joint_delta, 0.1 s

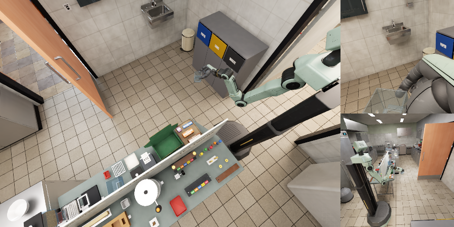R joints -39 18 129 -22 -94 72, 570 329 365, 35 60 -72, 86 -50 1, 32, tips 19 21 148, 19 90 150, 8 54 76, -14 51 67. Torso joints 711. Base. Camera -69 929 1353, 39 -16 -91, -47 -88 -4

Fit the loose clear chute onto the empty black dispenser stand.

R499500501499500500485t501521496i504479496m500500500r500500500 B549501531
